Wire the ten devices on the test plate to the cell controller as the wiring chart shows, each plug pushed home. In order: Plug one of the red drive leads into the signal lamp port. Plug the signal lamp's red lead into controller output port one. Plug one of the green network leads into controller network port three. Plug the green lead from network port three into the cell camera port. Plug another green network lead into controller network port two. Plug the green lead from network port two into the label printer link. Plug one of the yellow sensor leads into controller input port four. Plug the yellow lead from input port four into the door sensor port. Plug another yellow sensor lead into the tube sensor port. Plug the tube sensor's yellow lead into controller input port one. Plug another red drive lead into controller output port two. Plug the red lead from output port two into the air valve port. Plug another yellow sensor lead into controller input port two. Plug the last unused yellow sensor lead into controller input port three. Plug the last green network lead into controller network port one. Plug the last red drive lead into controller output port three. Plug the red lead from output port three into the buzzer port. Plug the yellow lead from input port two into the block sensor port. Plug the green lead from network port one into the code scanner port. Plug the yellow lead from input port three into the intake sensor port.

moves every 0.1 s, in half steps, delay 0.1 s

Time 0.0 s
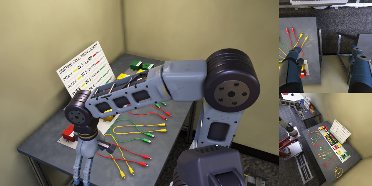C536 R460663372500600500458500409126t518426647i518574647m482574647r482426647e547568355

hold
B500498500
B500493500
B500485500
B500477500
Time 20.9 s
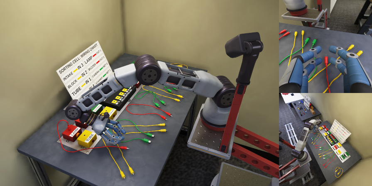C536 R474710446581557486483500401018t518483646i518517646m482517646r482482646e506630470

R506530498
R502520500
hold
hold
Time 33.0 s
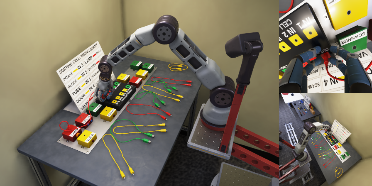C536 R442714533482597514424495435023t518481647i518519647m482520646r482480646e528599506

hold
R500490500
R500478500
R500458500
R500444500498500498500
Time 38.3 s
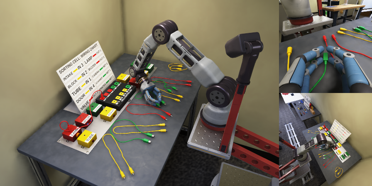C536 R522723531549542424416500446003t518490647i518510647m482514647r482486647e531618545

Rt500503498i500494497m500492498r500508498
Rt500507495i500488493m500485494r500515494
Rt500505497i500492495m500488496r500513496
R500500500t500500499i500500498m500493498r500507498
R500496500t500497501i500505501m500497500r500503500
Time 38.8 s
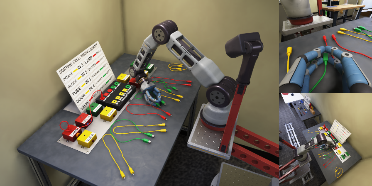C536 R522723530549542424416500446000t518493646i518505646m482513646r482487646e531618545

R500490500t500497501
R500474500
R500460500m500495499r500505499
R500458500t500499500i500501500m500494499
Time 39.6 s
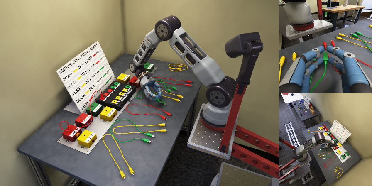C536 R522714530549542424416500446004t518490647i518510646m482513648r482486648e535612542

Rr500508497
Rm500491497r500509497
R494494502506502500500m500491496
R488484505512504501500m500490496r500510497
R477470513520510501500r500510496
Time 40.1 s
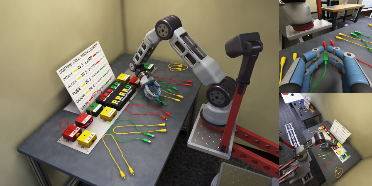C536 R521713531548545425416501447004t518490647i518510646m482513648r482487648e535611542

R467460518530514502500m500489496r500511496
R458448523538518502500
R450442525544522503500r500512495
R448440527546522505500m500488495
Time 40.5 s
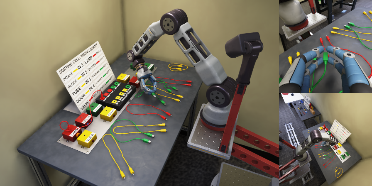C536 R513704535539562433410512458004t518490647i518510646m482513647r482487648e541601536

R448440527546522505500r500513495
R446442527546522505500m500487495r500513495
R444446528546522505500r500513494
R442458530546522505500m500486494r500514494
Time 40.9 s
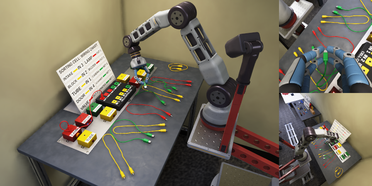C536 R501691542527584453404520480004t518490647i518510646m482513647r482487648e549590526

R438470532546522505500
R434484536546522503500m500485494r500515494
R429496539546522503500
R425504541546522505500m500485493r500515493
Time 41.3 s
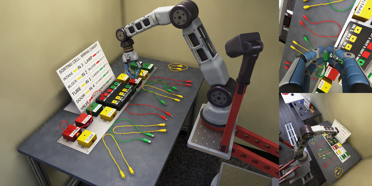C536 R487686550519596480402520503004t518490647i518510646m482513647r482487647e549587519

R425506543548522505500m500484493r500516493
R425508545548522505500
R425510545546522505500m500483493
R425512543546520505500r500517493
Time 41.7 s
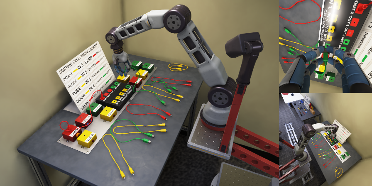C536 R471687561515598511404512526004t518490647i518510646m482513647r482487647e542591516

R431516540544518503500m500483492
R444528534534516502500m500482492r500518492
R460542527526512502500
R477548515516506501500
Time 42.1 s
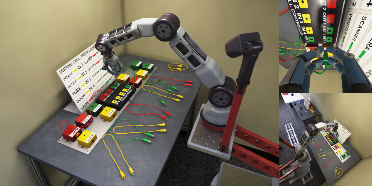C536 R457692570517592536409501541004t518490647i518510647m482512647r482487647e530600515

R492548505508502501500m500481492r500519492
R500538504m500481491r500519491
R500524500
R500512500m500480491r500520491
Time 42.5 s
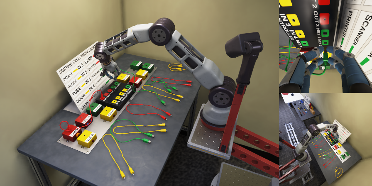C536 R455701571518590540410498543004t518490647i518510647m482512647r482487647e525606516

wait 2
Rm500479490r500521490
hold
R500510500r500522490
R500520500498500498500m500478490
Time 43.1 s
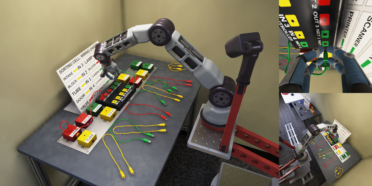C536 R455701571517590541410498543004t518490647i518510647m482512647r482488647e524606516

R500528502498500496500
R500532502500500496500r500523489
R500530500m500477489
R498522500
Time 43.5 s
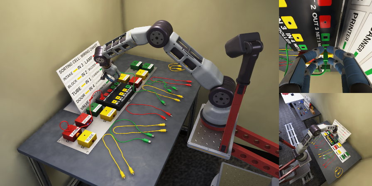C536 R455707571520590540410501543004t518490647i518510647m482512647r482488647e522610517

R500516500
R500514500m500476489r500524489
R500510500r500524488
R500508500
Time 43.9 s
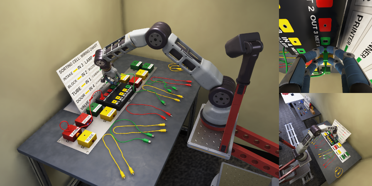C536 R455711571520589540410501543004t518490647i518510647m482512647r482488647e521611517

Rm500475488r500525488
hold
hold
R502504500486500505500r500526488
R502502500473500510500
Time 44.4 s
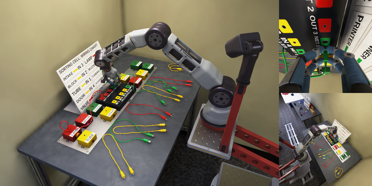C536 R455711572520589540410501543004t518490647i518510647m482512647r482488647e521611517

R502500502469500514500m500474487r500526487
R500502500469500514500
R500508502479500509500m500473487r500527487
R500512500492500503500
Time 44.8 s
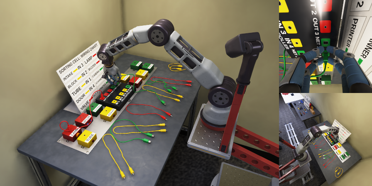C536 R455711571511597521409501542004t518490647i518510647m482512647r482488647e525609523

R500516498r500527486
R502522498
R502524498m500472486
R500522498r500527486
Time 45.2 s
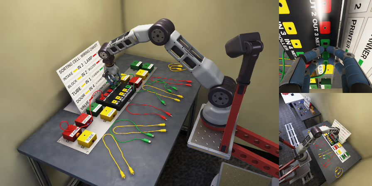C536 R455713571510598519409501542004t518490647i518510647m482512647r482488647e525609524

Rr500528486
hold
Rm500472486
Rr500529486
R502516498m500471486
R502508500
R502502500t500502500i500498500m500484494r500516494
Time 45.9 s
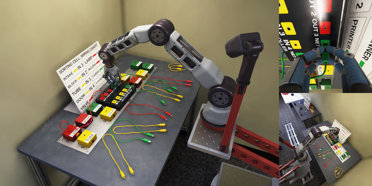C536 R455713571510598519409501542004t518490647i518510647m482512647r482488646e525610524

R502500500t500505500i500495500m500495499r500505499
Rm500498499r500502499
Rt500503500i500497500m500497499r500502499
Rt500502498i500496498m500492497r500507497
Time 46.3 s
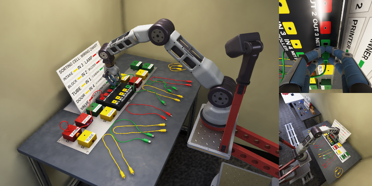C536 R455713571510598518409501542000t518493647i518507647m482514647r482487647e525609524

Rt500498499i500500498m500495498r500504498
Rt500492499i500507499m500501498r500498499
Rt500488500i500512500m500505499r500494500
Ri500512501m500506500r500493500
Rm500506501
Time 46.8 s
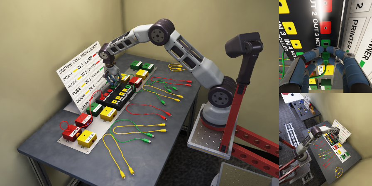C536 R455713571510598518409501542009t518487646i518512646m482515646r482485646e525610524

Rm500503500
Rm500501500r500499500
hold
hold
R500490500
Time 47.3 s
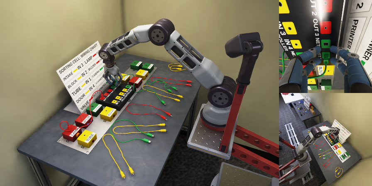C536 R455713571510598518409501542022t518481646i518519647m482520647r482480646e525610524

R500478500
R500458500m500499500
R502442500
R512434495494496500500
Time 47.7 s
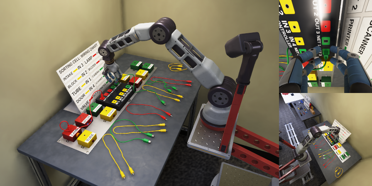C536 R455706571510598518409501542022t518481646i518520647m482520647r482480646e526608523

R525436488486492499500
R547448479476488498500
R566462470468482498500t500501500i500498500m500498500r500501500
R581474463460476497500i500497499m500497499r500503499
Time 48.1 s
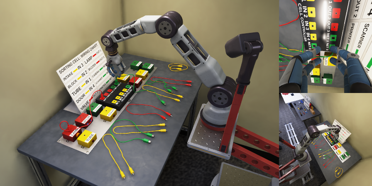C536 R463694567509599506406506535022t518481646i518520647m482519647r482480646e534600522

R591482458454472495500t500507498i500488496m500489496r500511496
R595488458452472495500t500501500i500499500m500499500r500502500
R593494460452472497500t500504498i500494498m500494498r500506498
R591504462452472497500t500497501i500505502m500505502r500496502
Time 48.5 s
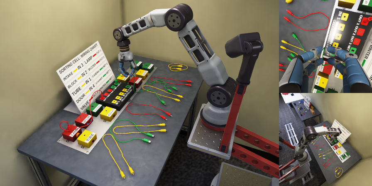C536 R482690558513596476402516511012t518485645i518513645m482514645r482486645e545592524

R589516462452472495500t500498501
R587528462450472495500r500496502
R585536463450472495500
R584540465452472495500
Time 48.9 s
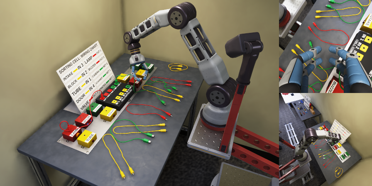C536 R502693548523582448403517484018t518483646i518517646m482517646r482483646e549592530

R584542465452472497500
R582544465454472497500
R578544465456472497500
R568546470460476495500
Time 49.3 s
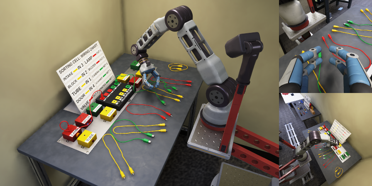C536 R520702540537560429409509459018t518482646i518517646m482517646r482483647e547598538

R556550476468480496500
R535550484478486499500
R519544491488494499500
R508534497
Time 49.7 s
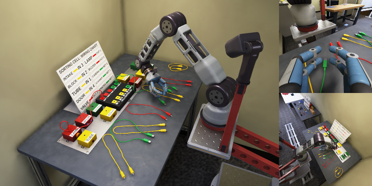C536 R531712535548543423415500447018t518482646i518517646m482517646r482483647e541608545

R502520498500498500500
R500510500
hold
hold
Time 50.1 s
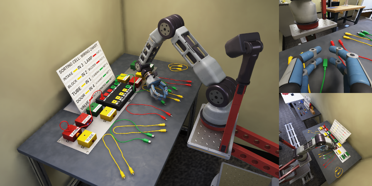C536 R531716535549542424416500446018t518482646i518517646m482517646r482483647e539611547

hold
R500506502500504500500
R500512504500508498500
R500518506500508498500
R498522506502508500500
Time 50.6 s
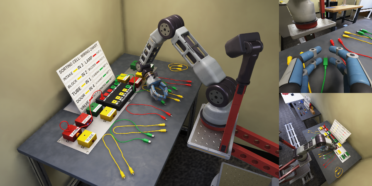C536 R531718536546542422414500449018t518482646i518517646m482517646r482483647e539612548

R500524502
R500522500
R500516500
R500512500
